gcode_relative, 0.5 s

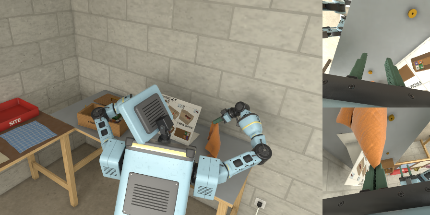R 547 -259 261, 13 70 -70, -98 18 -1, 2. L 462 145 188, 0 -24 -97, 100 -1 0, 41. Base. Camera -956 -194 1137, 86 17 -48, 23 -97 6

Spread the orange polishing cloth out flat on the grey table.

T1 G91 G1 X-61.1 Y-15.0 Z84.0 A11.7 B-2.1 C5.1 S0.0
